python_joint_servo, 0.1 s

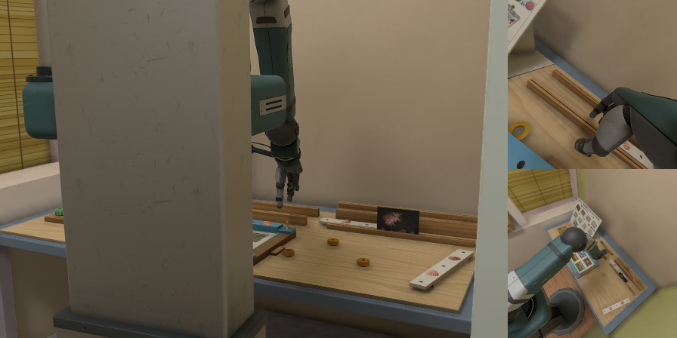R joints -6 71 90 -20 13, 665 84 884, 4 14 -99, 100 -7 3, 30, tips 16 15 124, 15 78 125, 6 43 74. Torso joints 847. Base. Camera -751 -404 1259, 91 37 -19, 37 -93 -1
arm.servo_j([-0.101, 1.237, 1.568, -0.351, 0.220])
arm.gripper.move(0.030)
arm.move_thumb(0.016, 0.015, 0.124)
arm.move_index(0.015, 0.078, 0.125)
arm.move_middle(0.006, 0.043, 0.074)
torso.move(0.847)
base.move(0.000, 0.000, 0.000)

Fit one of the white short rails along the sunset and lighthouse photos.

arm.servo_j([-0.016, 1.305, 1.419, -0.275, 0.106])
arm.move_middle(0.007, 0.044, 0.074)
